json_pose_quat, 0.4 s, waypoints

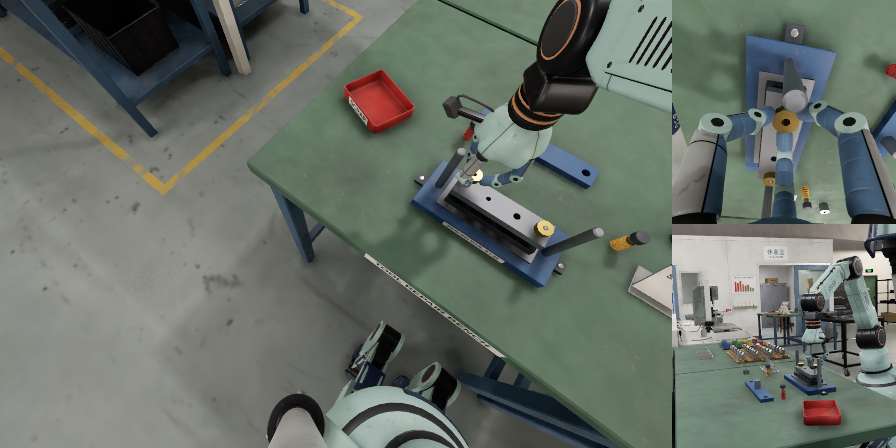R 379 214 102, -1 -1 -100, 94 -35 0, 21, tips 0 -18 145, 19 9 146, -13 8 145. Base. Camera 25 245 534, 28 23 -93, 62 -78 0
{"arm": {"position": [0.379, 0.214, 0.102], "rotation": [0.001, 0.822, 0.570, -0.005], "gripper": 0.021, "thumb": [0.000, -0.018, 0.145], "index": [0.019, 0.009, 0.146], "middle": [-0.013, 0.008, 0.145]}, "base": [0.000, 0.000, 0.000]}

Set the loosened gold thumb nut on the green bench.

{"arm": {"position": [0.364, 0.228, 0.166], "rotation": [0.001, 0.832, 0.554, -0.004], "gripper": 0.005, "thumb": [0.000, -0.008, 0.141], "index": [0.000, -0.003, 0.136], "middle": [-0.002, 0.005, 0.140]}, "base": [0.000, 0.000, -0.001]}
